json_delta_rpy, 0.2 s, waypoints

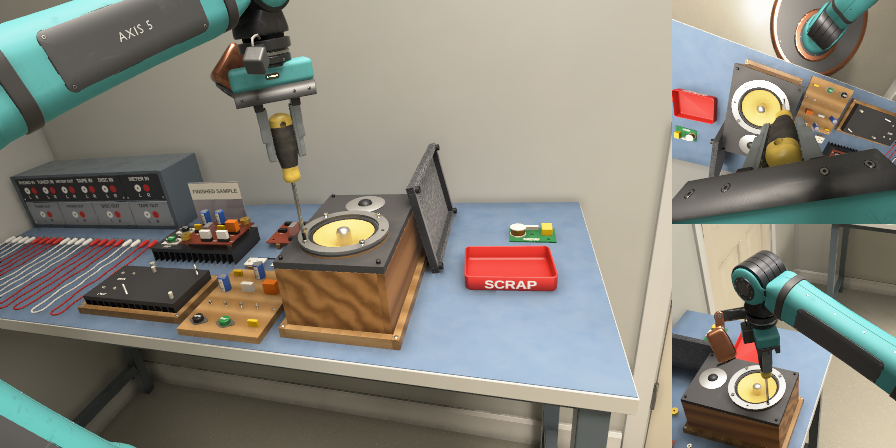R 347 -106 308, 0 0 -100, -53 85 0, 32. Camera -232 -413 476, 84 36 -42, 33 -93 -15

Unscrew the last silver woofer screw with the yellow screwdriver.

{"arm": {"position": {"x": -0.2, "y": -0.5, "z": -2.7}, "rotation": {"roll": 0.0, "pitch": 0.3, "yaw": 41.0}, "grip": 0.21}}
